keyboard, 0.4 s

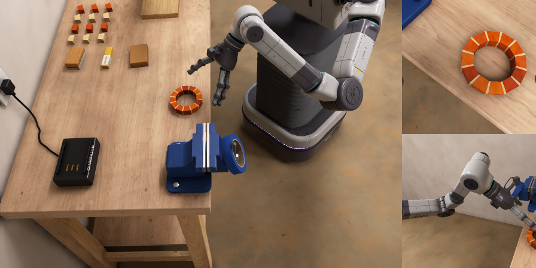R -62 648 1109, 51 7 -85, -85 12 -50, 126, tips 0 -75 146, 12 74 147, -12 74 147. L -63 883 785, -59 73 -33, -54 -6 84, 126, tips 0 75 146, 12 -74 147, -12 -74 147. Camera 978, -7 82 56, 100 8 0

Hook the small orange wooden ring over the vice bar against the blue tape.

L> a50 f21 w20 i1 q1 l7
